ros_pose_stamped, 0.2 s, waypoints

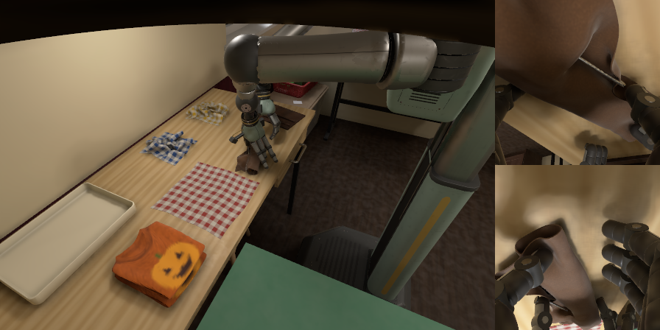R 510 -71 807, -22 25 -94, -97 -11 20, 44, tips 0 -32 145, 23 30 147, 0 30 147, -23 31 147. L 506 46 803, -6 -21 -98, 86 -51 5, 88, tips 0 54 145, 23 -103 129, 0 -51 146, -23 -100 131. Base. Camera 173 842 1446, 32 -70 -64, -91 -42 1
right_pose: {position: {x: 0.5101, y: -0.0712, z: 0.8069}, orientation: {x: -0.727, y: 0.665, z: 0.170, w: 0.018}}
right_gripper: {position: 0.0445}
right_thumb: {thumb_x: 0.0000, thumb_y: -0.0319, thumb_z: 0.1449}
right_index: {index_x: 0.0230, index_y: 0.0301, index_z: 0.1468}
right_middle: {middle_x: 0.0000, middle_y: 0.0302, middle_z: 0.1465}
right_ring: {ring_x: -0.0230, ring_y: 0.0305, ring_z: 0.1466}
left_pose: {position: {x: 0.5055, y: 0.0457, z: 0.8033}, orientation: {x: 0.866, y: 0.488, z: -0.078, w: 0.075}}
left_gripper: {position: 0.0880}
left_thumb: {thumb_x: 0.0000, thumb_y: 0.0544, thumb_z: 0.1447}
left_index: {index_x: 0.0230, index_y: -0.1029, index_z: 0.1288}
left_middle: {middle_x: 0.0000, middle_y: -0.0513, middle_z: 0.1464}
left_ring: {ring_x: -0.0230, ring_y: -0.1001, ring_z: 0.1314}
base: {forward: 0.0000, left: 0.0000, turn_left: 0.000}

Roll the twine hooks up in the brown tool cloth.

right_pose: {position: {x: 0.5099, y: -0.0719, z: 0.8052}, orientation: {x: -0.726, y: 0.666, z: 0.171, w: 0.016}}
right_gripper: {position: 0.0473}
right_thumb: {thumb_x: 0.0000, thumb_y: -0.0341, thumb_z: 0.1451}
right_index: {index_x: 0.0230, index_y: 0.0302, index_z: 0.1469}
right_middle: {middle_x: 0.0000, middle_y: 0.0299, middle_z: 0.1468}
right_ring: {ring_x: -0.0230, ring_y: 0.0300, ring_z: 0.1467}
left_pose: {position: {x: 0.5054, y: 0.0458, z: 0.8029}, orientation: {x: 0.866, y: 0.489, z: -0.078, w: 0.074}}
left_gripper: {position: 0.0864}
left_thumb: {thumb_x: 0.0000, thumb_y: 0.0531, thumb_z: 0.1448}
left_index: {index_x: 0.0230, index_y: -0.1030, index_z: 0.1287}
left_middle: {middle_x: 0.0000, middle_y: -0.0511, middle_z: 0.1463}
left_ring: {ring_x: -0.0230, ring_y: -0.1027, ring_z: 0.1290}
